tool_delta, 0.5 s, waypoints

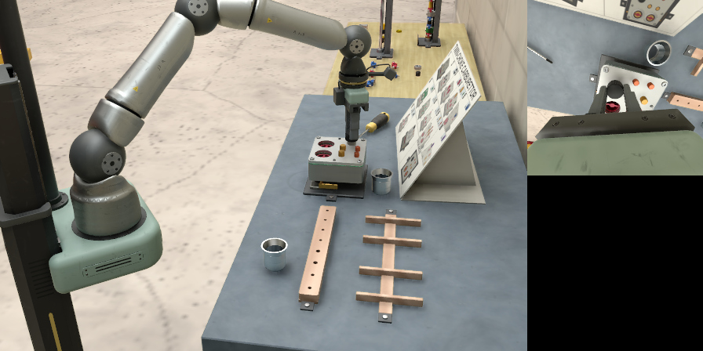R 193 626 1401, 0 100 0, 14 0 -99, 30. Base. Camera 746, -2 47 88, 100 4 0

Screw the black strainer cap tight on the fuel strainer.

R500499499500500503515 B500500500
